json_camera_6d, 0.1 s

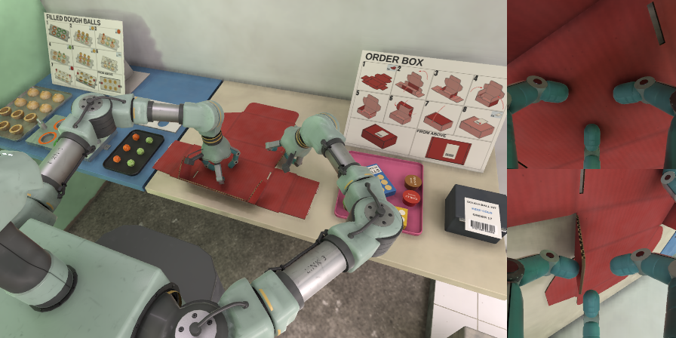R 91 -63 1010, -32 14 94, -52 -85 -4, 36, tips 0 -22 132, 24 15 132, -24 14 133. L -103 10 1044, 10 65 75, -90 -26 35, 50, tips 0 32 134, 29 -17 135, -29 -16 135. Base. Camera 1593, -8 -65 -76
{"right": {"position": [0.091, -0.063, 1.010], "rotation": [-0.794, 0.502, -0.344, -0.520, -0.853, -0.045], "gripper": 0.036, "thumb": [0.000, -0.022, 0.132], "index": [0.024, 0.015, 0.132], "middle": [-0.024, 0.014, 0.133]}, "left": {"position": [-0.103, 0.010, 1.044], "rotation": [-0.427, 0.712, -0.557, -0.898, -0.263, 0.352], "gripper": 0.050, "thumb": [0.000, 0.032, 0.134], "index": [0.029, -0.017, 0.135], "middle": [-0.029, -0.016, 0.135]}, "base": [0.000, 0.000, 0.000]}

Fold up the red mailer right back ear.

{"right": {"position": [0.062, -0.078, 1.018], "rotation": [-0.798, 0.500, -0.335, -0.545, -0.837, 0.047], "gripper": 0.041, "thumb": [0.000, -0.029, 0.135], "index": [0.024, 0.015, 0.132], "middle": [-0.024, 0.014, 0.133]}, "left": {"position": [-0.103, 0.025, 1.062], "rotation": [-0.429, 0.707, -0.562, -0.899, -0.279, 0.337], "gripper": 0.072, "thumb": [0.000, 0.035, 0.136], "index": [0.036, -0.026, 0.142], "middle": [-0.042, -0.029, 0.141]}, "base": [0.000, 0.000, 0.000]}
